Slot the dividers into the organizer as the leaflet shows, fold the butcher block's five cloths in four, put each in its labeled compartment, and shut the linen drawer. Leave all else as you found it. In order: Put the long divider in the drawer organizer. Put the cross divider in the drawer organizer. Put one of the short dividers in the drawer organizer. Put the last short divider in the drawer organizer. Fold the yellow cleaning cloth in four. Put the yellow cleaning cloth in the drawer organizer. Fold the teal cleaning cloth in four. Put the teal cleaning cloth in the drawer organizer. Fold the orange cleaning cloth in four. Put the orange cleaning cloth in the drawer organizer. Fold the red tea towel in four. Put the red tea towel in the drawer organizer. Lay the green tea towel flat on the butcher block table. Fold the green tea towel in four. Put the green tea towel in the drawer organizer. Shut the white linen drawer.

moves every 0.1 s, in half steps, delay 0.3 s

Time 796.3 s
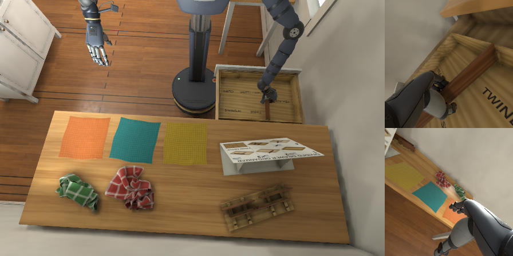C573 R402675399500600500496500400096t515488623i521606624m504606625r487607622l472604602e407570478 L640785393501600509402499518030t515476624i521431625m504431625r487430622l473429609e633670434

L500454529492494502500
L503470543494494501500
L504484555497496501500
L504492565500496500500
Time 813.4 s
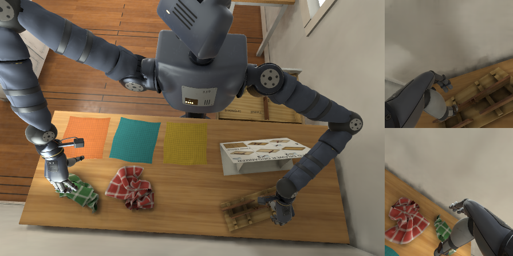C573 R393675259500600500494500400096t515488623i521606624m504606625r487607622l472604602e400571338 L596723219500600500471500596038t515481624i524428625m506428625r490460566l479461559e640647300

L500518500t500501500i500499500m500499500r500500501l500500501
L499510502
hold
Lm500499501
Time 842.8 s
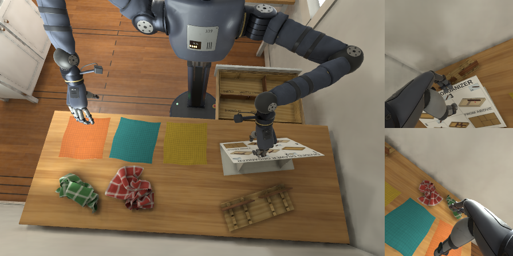C573 R397676322500600500494500400096t515488623i521606624m504606625r487607622l472604602e404570405 L568681284500600500471500596034t515478624i524429625m506429625r490460566l479461560e633623349

B561500500
B557500500
B552500501
B546500501
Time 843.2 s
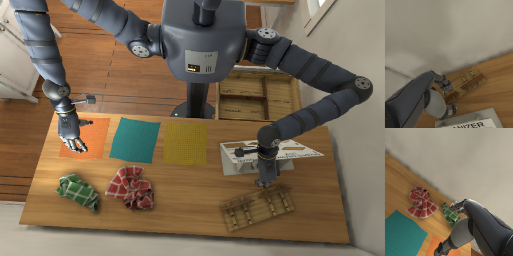C573 R395676290500600500494500400096t515488623i521606624m504606625r487607622l472604602e402570369 L567681252500600500471500596034t515478624i524429625m506429625r490460566l479461560e631623314

B540500501
B534500500
B528500500
B520500500
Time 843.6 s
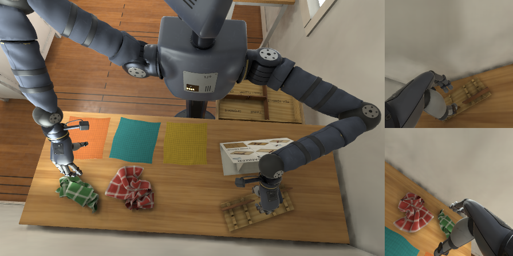C573 R394676271500600500494500400096t515488623i521606624m504606625r487607622l472604602e401570353 L566681233500600500471500596034t515478624i524429625m506429625r490460566l479461560e630623298

B513500500
B506500500
hold
hold
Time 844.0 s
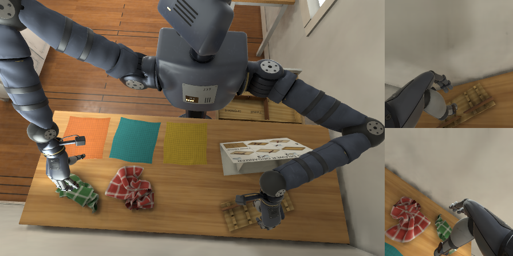C573 R393676260500600500494500400096t515488623i521606624m504606625r487607622l472604602e400570340 L565681222500600501471500596034t515478624i524429625m506429625r490460566l479461560e629623286

hold
hold
hold
L499514497
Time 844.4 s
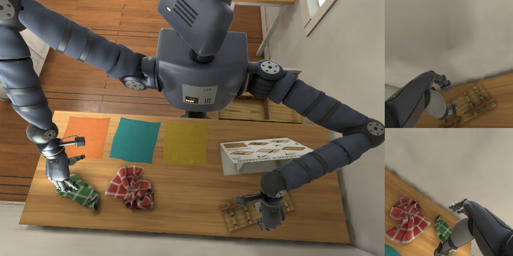C573 R393675260500600500494500400096t515488623i521606624m504606625r487607622l472604602e400570339 L565681223500600500471500596034t515478624i524429625m506429625r490460566l479461560e629623284

L500528500
L501544503
L500556500
L498572499
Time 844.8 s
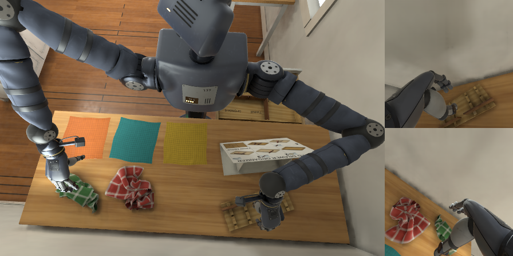C573 R393676260500600500494500400096t515488623i521606624m504606625r487607622l472604602e400570339 L565683222500600500471500596034t515478624i524429625m506429625r490460566l479461560e629624284

L499584497e495530489
L500592500e492534487
L500594500e489536488
L499596502e486540486
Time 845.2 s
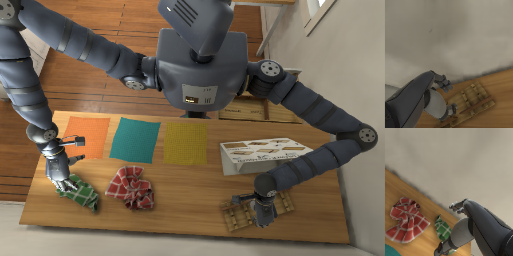C573 R393675260500600500494500400096t515488623i521606624m504606625r487607622l472604602e400570339 L565696222500600500471500596034t515478624i524429625m506429625r490460566l479461560e629629283

L500590500
L500582500500502500500
L500566500
L500552500
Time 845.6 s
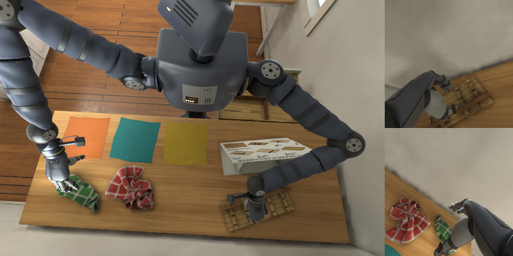C573 R393675260500600500494500400096t515488623i521606624m504606625r487607622l472604602e400570339 L565719222500600500471500596034t515478624i524429625m506429625r490460566l479461560e625639279

L500540500
L500528500
L502520501
hold
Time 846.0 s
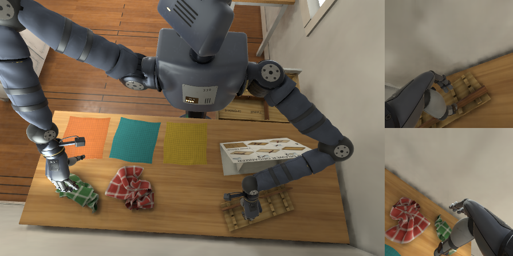C573 R393675260500600500494500400096t515488623i521606624m504606625r487607622l472604602e400570339 L565730222500600501472499596034t515478624i524429625m506429625r490460566l479461560e623644278

hold
L500500500
Le498494496
hold
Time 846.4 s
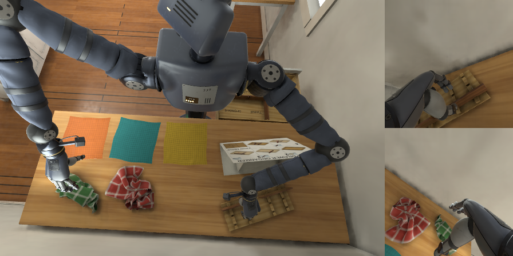C573 R393675260500600500494500400096t515488623i521606624m504606625r487607622l472604602e400570339 L565733222500600500472500596034t515478624i524429625m506429625r490460566l479461560e622647278

hold
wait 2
L500512500
L500528500
L499540502
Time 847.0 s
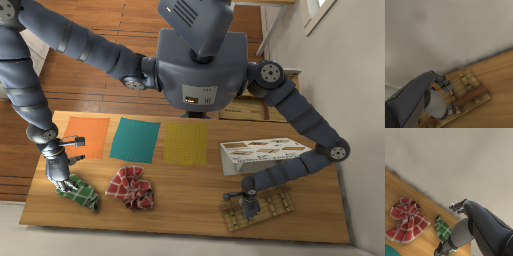C573 R393675260500600500494500400096t515488623i521606624m504606625r487607622l472604602e400570339 L565733222500600500472500596034t515478624i524429625m506429625r490460566l479461560e622646277

L499546502
L500548500
L500548500e484524494
L502542501e486516493
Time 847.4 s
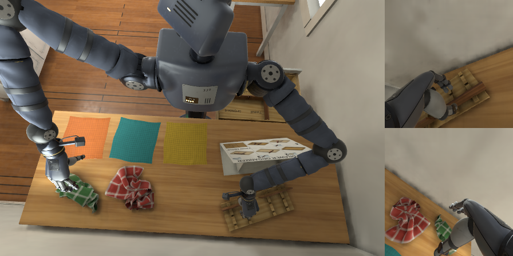C573 R393675260500600500494500400096t515488623i521606624m504606625r487607622l472604602e400570339 L565740222500600500472500596034t515478624i524429625m506429625r490460566l479461560e620651276

L500532500e487514494
L500522500
L500516500
hold
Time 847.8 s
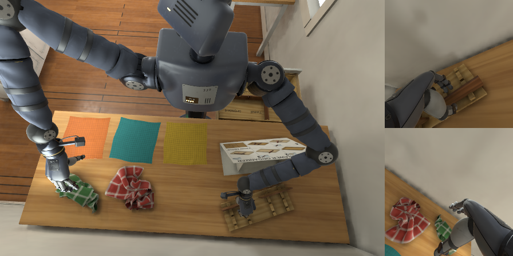C573 R393675260500600500494500400096t515488623i521606624m504606625r487607622l472604602e400570339 L565748222500600501472500596034t515478624i524429625m506429625r490460566l479461560e618654275

hold
hold
hold
hold
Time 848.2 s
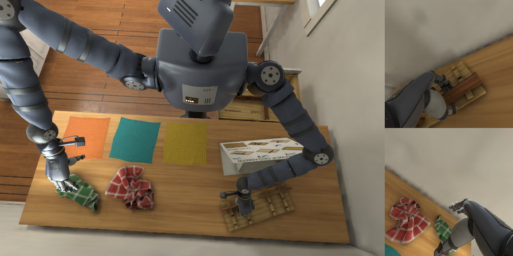C573 R393675260500600500494500400096t515488623i521606624m504606625r487607622l472604602e400570339 L565752222500600500472500596034t515478624i524429625m506429625r490460566l479461560e616656275

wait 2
Lt500496500i500504500m500505500
hold
Lt500496500i500504500m500505500
Lt500496500i500505500m500505500
Lm500505500
Lt500497500i500505500m500505500
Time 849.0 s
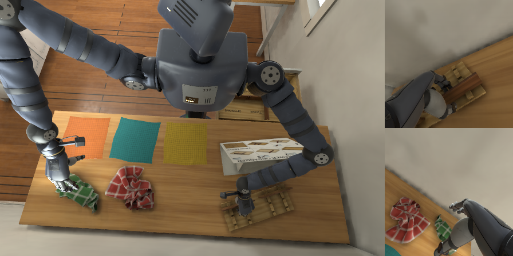C573 R393675260500600500494500400096t515488623i521606624m504606625r487607622l472604602e400570339 L565752222500600500472500596027t515475624i524432625m506433625r490460566l479461560e616656275

Lt500497500i500505500m500505500
Lt500496500i500505500m500505500
Li500505500m500506500
Lt500496500i500505500m500506500
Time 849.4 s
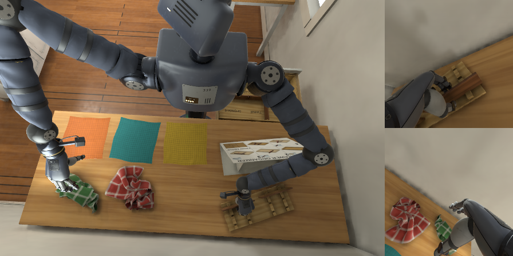C573 R393675260500600500494500400096t515488623i521606624m504606625r487607622l472604602e400570339 L565752222500600500472500596018t515471624i524437625m506439626r490460566l479461560e616656275

Lt500496500i500505500m500506500
Lt500496500i500505500m500505499
Lt500496500i500505500m500501499
Lt500493498i499503499m500504498
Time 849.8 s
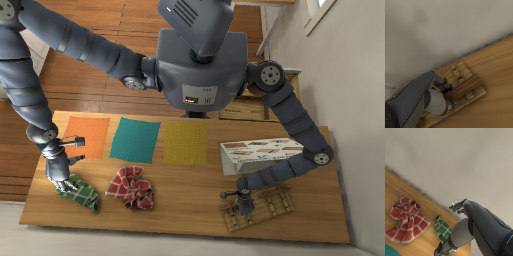C573 R393675260500600500494500400096t515488623i521606624m504606625r487607622l472604602e400570339 L565752222500600500472500596007t515467624i524443625m506446626r490460566l479461560e616656275

Lt502480492i497509496m499511494r500500497l500500498
Lt504468484i496515492m499517490l501500497
Lt505466482i496516491m499518489r500500497
Li496517492m499520489r500500497l501499497
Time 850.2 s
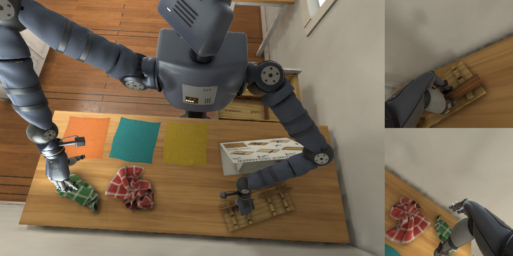C573 R393675260500600500494500400096t515488623i521606624m504606625r487607622l472604602e400570339 L565752222500600500472500596003t515465624i524447626m506447626r490460566l479461560e616656275

Lt504467483r500500497
L499498502m499519489r500500497l500500498
Lr500500497l500500498
hold
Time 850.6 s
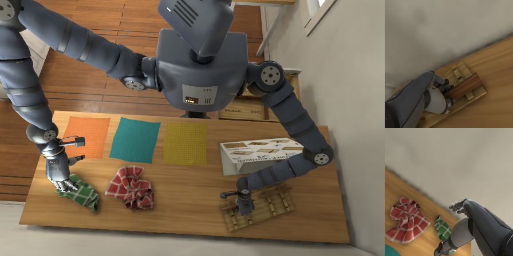C573 R393675260500600500494500400096t515488623i521606624m504606625r487607622l472604602e400570339 L565752222500600500472500596000t516463624i527448625m506448626r490460561l479460556e616656275

Li493517491r500499497l500499498
hold
hold
L501486503r499499499l500499499
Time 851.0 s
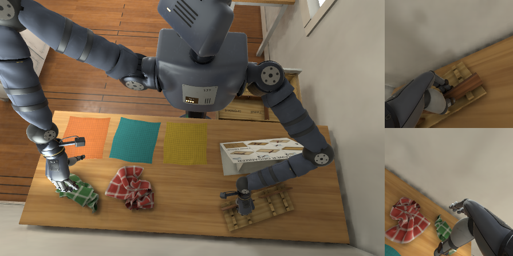C573 R393675260500600500494500400096t515488623i521606624m504606625r487607622l472604602e400570339 L565752222500600500472500596000t516463624i526448625m506448626r490460559l479460554e616656275

L501472503
L500460500
L500452500t505467483r500499499l500499499
L500442500
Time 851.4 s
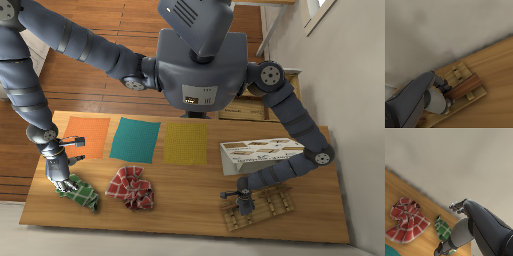C573 R393676260500600500494500400096t515488623i521606624m504606625r487607622l472604602e400570339 L565750222500600500472500596000t515463624i523448625m506448626r490458557l478459552e617656275

L500434500e517460504
L501424498
L503416499500498500500
L507412500500496500500
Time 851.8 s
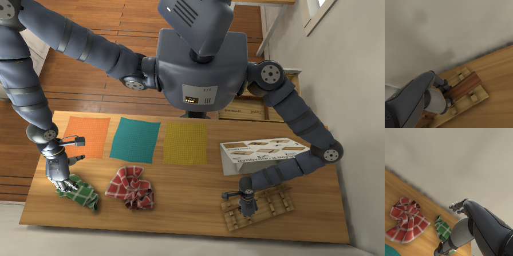C573 R393675260500600500494500400096t515488623i521606624m504606625r487607622l472604602e400570339 L565739222500600500472500596000t515463624i523448625m506448626r490458556l478458551e620651277

L513410502500494500500e522456517
L521410502500490500500e523456520
Re502502501 L528410502500488500500e523456523
L532412502501486498500
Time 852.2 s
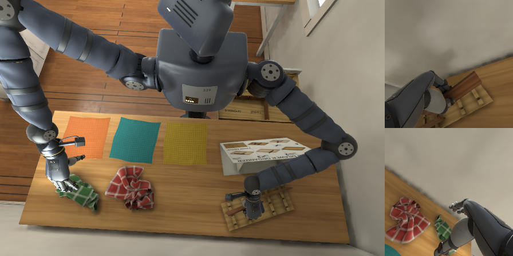C573 R393675260500600500494500400096t515488623i521606624m504606625r487607622l472604602e400570339 L566721222500600500470500595000t515463624i523448625m506448626r490457556l478458551e625642279

L534412503501486498500
L534416503500486500500
L532426502502486501500
L528436502502488501500
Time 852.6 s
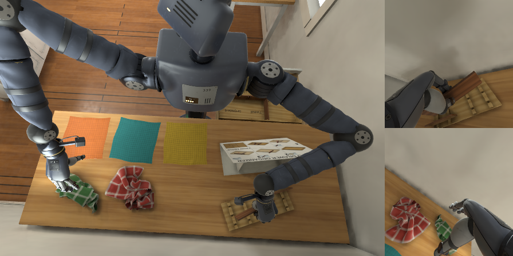C573 R393676260500600500494500400096t515488623i521606624m504606625r487607622l472604602e400570339 L572702222500600500461500592000t515463624i523448625m506448626r490457556l478458551e630633284

L523442501500490500500e507478514
L519452501501490498500e507476512
L516458501501492498500
L516464501500494500500
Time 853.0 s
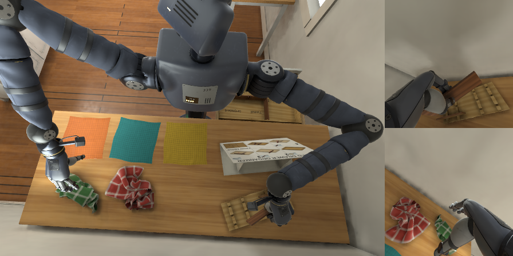C573 R393675260500600500494500400096t515488623i521606624m504606625r487607622l472604602e400570339 L578687223499600500453500588000t515463624i523448625m506448626r490457556l478458551e634628289

L513470502500494500500
L507484500
Li497516492m498519488r500499500
hold
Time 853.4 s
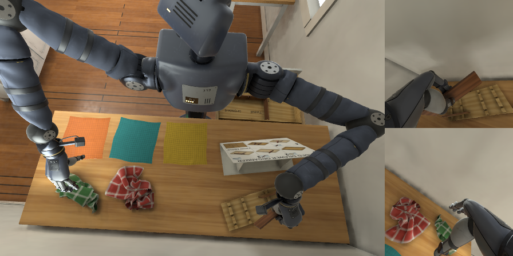C573 R393675260500600500494500400096t515488623i521606624m504606625r487607622l472604602e401571339 L582678223500600500448500585000t515463624i523448625m506448626r490457556l478458551e635624292

L500500500
Lt502467483i501519491m498516489
B496500500
B489500500
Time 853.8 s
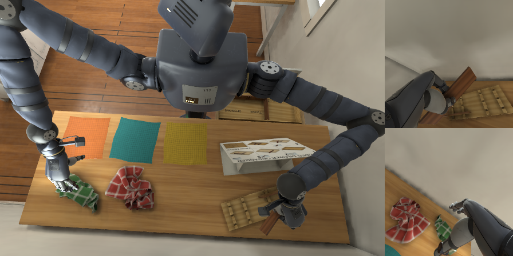C573 R393675260500600500494500400096t515488623i521606624m504606625r487607622l472604602e401571339 L582677223500600500447500585000t517463624i517447625m506451625r490457556l478458551e635624292

Lt499467483i497517492m498516490 B481500500
B473500501
B466500501
B459500501
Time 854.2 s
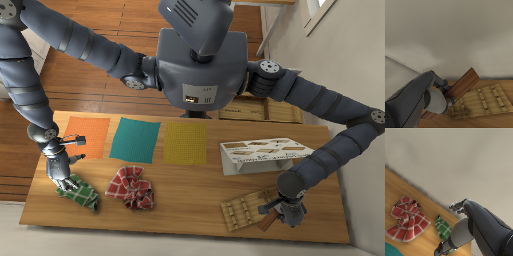C573 R394676262500600500494500400096t515488623i521606624m504606625r487607622l472604602e401571341 L583677225500600501447499585000t519463624i524448625m506450625r490457556l478458551e635624294

B452500501
Lt498467482i496516492 B446500501
B441500501
B437500501
